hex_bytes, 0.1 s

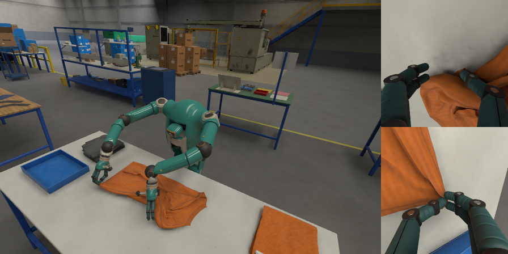R -544 862 875, -22 89 -39, -46 -45 -77, 0, tips 0 -4 141, 12 7 145, -12 8 145. L -170 875 674, 2 94 -34, -7 34 94, 60, tips 0 39 146, 12 -38 147, -12 -37 146. Base. Camera 909, 2 45 89, 100 -5 0

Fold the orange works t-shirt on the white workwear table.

800800800800800800FFF800800800800800800800800800803808819800800800866800800800800800800800800800800800800
